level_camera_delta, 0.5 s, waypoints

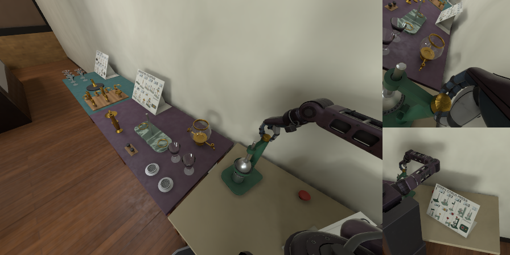R 321 418 391, 4 100 -8, -46 9 89, 23, tips 11 20 104, 20 56 105, 5 56 105, -8 33 50, -18 33 45. Base. Head -14 43. Camera 713, 0 68 73, 100 0 0

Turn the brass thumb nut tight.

R500500499500601500485t505518495i498489497m500493498r500501498l500501499 B500500500
